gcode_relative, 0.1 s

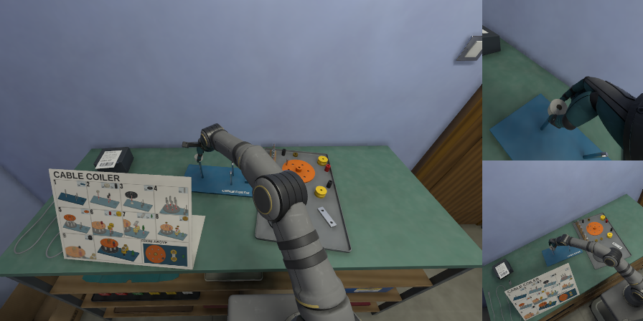R 638 319 138, -2 33 -94, 100 9 1, 17, tips 13 18 104, 13 59 105, 5 37 56. Base. Camera 23 158 676, 74 -1 -68, -2 -100 0

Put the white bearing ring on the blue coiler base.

G91 G1 X0.0 Y0.0 Z-1.6 A0.0 B0.0 C0.0 S2.0
